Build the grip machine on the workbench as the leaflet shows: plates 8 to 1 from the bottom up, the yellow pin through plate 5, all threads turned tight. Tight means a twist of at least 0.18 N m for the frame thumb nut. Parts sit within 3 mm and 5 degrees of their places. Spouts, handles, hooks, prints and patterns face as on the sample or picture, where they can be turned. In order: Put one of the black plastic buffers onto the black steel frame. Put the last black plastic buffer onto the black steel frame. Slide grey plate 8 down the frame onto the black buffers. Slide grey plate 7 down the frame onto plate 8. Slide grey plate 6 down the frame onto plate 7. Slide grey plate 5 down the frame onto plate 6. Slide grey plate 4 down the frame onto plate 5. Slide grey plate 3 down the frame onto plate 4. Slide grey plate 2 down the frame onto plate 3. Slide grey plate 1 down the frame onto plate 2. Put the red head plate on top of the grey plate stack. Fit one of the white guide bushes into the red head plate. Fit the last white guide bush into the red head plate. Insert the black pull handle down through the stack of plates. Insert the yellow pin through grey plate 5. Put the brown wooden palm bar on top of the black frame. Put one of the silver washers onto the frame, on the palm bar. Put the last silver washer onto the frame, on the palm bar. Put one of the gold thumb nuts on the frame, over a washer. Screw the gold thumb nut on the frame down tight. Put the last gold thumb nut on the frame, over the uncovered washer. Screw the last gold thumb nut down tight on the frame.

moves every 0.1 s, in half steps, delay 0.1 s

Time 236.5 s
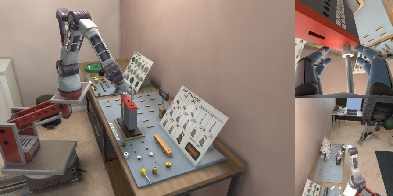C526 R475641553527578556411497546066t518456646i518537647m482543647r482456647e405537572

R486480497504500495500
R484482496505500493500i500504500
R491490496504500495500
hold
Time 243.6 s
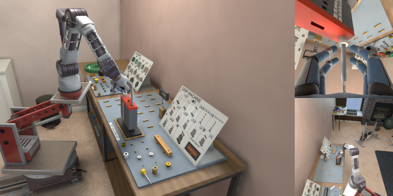C526 R473633553530575558411500546030t518477646i518523646m482523647r482478647e401534574

Ri500496500r500505500
Rt500505500i500496500m500495500r500505500
Rt500505500i500496500m500495500r500504500
Ri500496500
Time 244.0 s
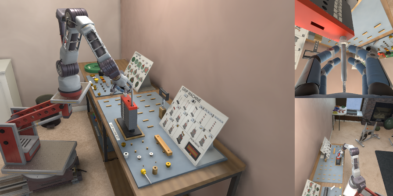C526 R473633552530575558411500546020t518483646i518518646m482518647r482483647e401534574

Rt500502499i500497499m500497499r500504499
Rt500506498i500491497m500490497r500510497
Rt500500501i500499500m500499500r500501500
Rt500502500i500497500m500497499r500503499
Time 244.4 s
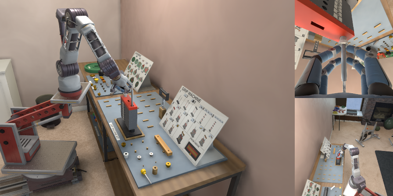C526 R473633552530575558411500546010t518487646i518513645m482511645r482490645e401534574

Rt500498501i500502502m500504502r500495502
Rm500503501
hold
R500504500
R500510500
R500514500
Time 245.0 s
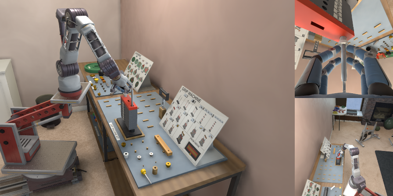C526 R473633552530575558411500546013t518485647i518514647m482514647r482486647e401534574

R500514500
R500516500t500501500
R500520500
R500522500i500499500
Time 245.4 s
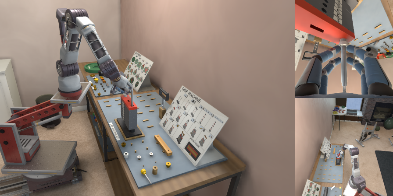C526 R473635552530575558411500546014t518485647i518515647m482514647r482486647e402535573

R499524502
R499524502t501500500
R500524500
R500524500
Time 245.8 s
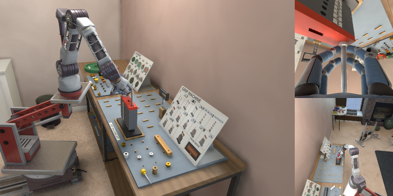C526 R473638552530576558411500546013t518486647i518515646m482514647r482486647e402536572

R502528501t502501500
R499528502
R499526502i500494500
R499530502t502505499
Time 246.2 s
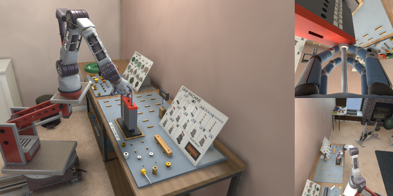C526 R473639552530576558411500546021t518482648i518519647m482514647r482486647e403536572

R501532503t502505498i500496499m500499499r500502499
R501534503t501507497i500492498m500493498r500508497
Rt501509497i500489497m500490497r500511496
R499532504t501512496i500484496m500487495r500513495
Rt501516494i500478493m500485493r500515493
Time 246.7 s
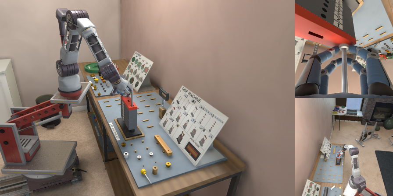C526 R473639552530576558411500546021t517483646i518519645m482509645r482492645e403536572

Ri500479493
R499522502502498501500t501508497i500489497m500494497r500506497
R499508504t501500500i500500501m500501500r500499500
R497488501502498501500t500499500i500501500
R494468498t500499500i500502500m500501500r500498500
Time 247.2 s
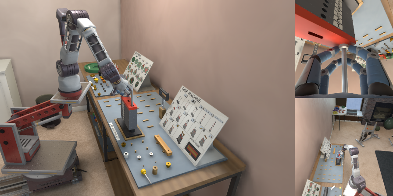C526 R473639552529576558411500545021t517482647i518519645m482507644r482494644e403536572

R489448483t500499500i500502500m500501500
R484432464t501496500i500505501m500507501r500492501
R478428445502504501500i500505501m500511502r500489502
R474434432499514502500t501494500i500508501m500515502r500485502
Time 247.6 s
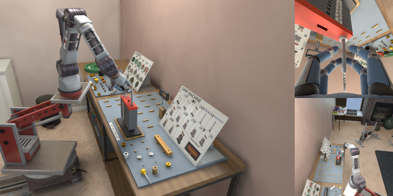C526 R471630549529575559411499545025t517480646i518521645m482509645r482491644e400534573

R479462426497528501500t501493500i500509501m500515501r500486501
R492502433497544503500t500495500m500510500r500490501
R503536437497554501500t500498500i500503500m500505500
R505550436498552499500
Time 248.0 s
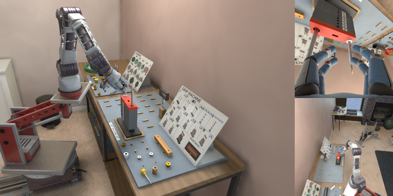C526 R467622534539577551421499561041t518473646i518530646m482526647r482475646e394533571

R505556425500540500500i500498500
R508562417500526500500i500498500
R510562412498514499500i500497500
R510564412498506499500
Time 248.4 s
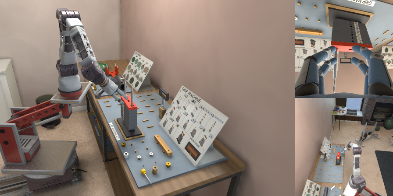C526 R469635516552577537443499582040t518473647i518529646m482527647r482473647e394537564

R510564412500504500500
R509564414
R508562411
R510562412
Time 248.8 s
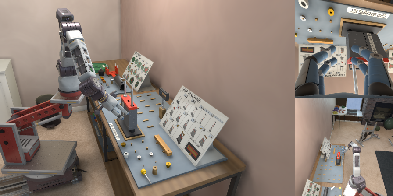C526 R471646500553577536445499583039t518473647i518527646m482527647r482473647e399551549

R510564412
R510564412
R509562414
R510560418
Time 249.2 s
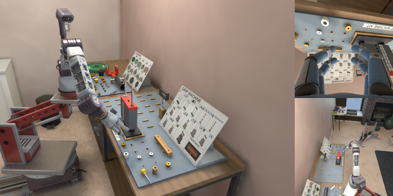C526 R473661479553577536445499583039t518473647i518527646m482527647r482473647e403570534

R508552428
R506540445
R505524465
hold
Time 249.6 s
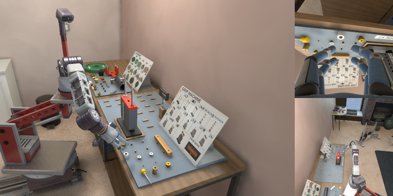C526 R475671465553577536445499583039t518473647i518527646m482527647r482473647e404591524

hold
R500498500
hold
R504508501
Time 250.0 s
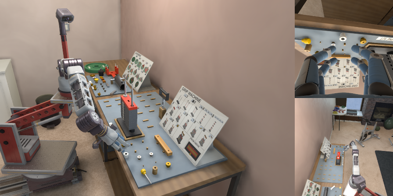C526 R475671464553577536445499584039t518473647i518527646m482527647r482473647e405594523

R509520504
R516536508499500497500
R521546512
R521548512
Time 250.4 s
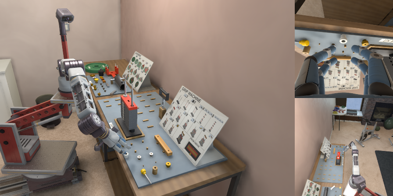C526 R477675465554577536445500584039t518473647i518527646m482527647r482473647e406596523

R520540510
R514530508
R510524508
R507516505
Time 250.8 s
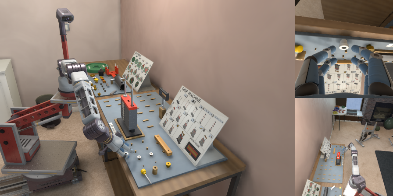C526 R481685467554576535445500584039t518473647i518527646m482527647r482473647e408600523

hold
R502502501
Rt500502500i500499500m500498500r500502500
Rt500505500i500496500m500495500r500505500
